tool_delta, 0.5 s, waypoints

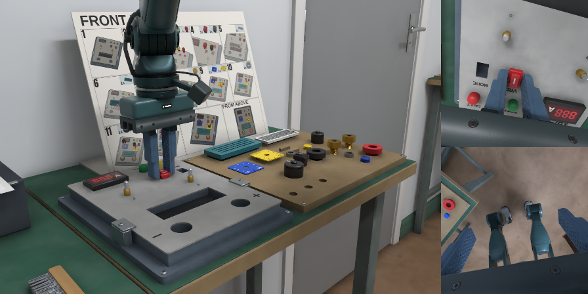R 526 -1 836, 0 100 0, 99 0 15, 110. L -99 236 639, 0 100 0, -74 0 -67, 19. Base. Camera 269, 0 30 95, 100 1 0

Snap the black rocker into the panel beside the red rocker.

R499500500500500500500 L501499486501500501517 B500500500
